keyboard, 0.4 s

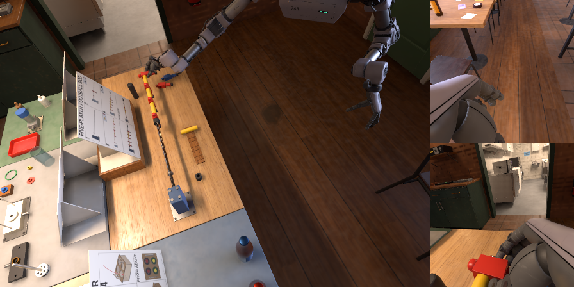R -503 908 1157, -66 72 -21, -31 0 95, 26, tips 15 27 124, 22 68 125, 5 68 125, -12 43 56, -28 40 51. L 571 958 751, -50 86 -8, -65 -31 70, 96, tips 15 12 123, 26 -105 124, 5 -106 125, -16 -106 122, -40 -102 103. Base. Camera 1873, -9 82 56, 99 11 0

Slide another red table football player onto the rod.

R> z4 thumb 0 -5 1 index 0 5 1 middle 0 4 1
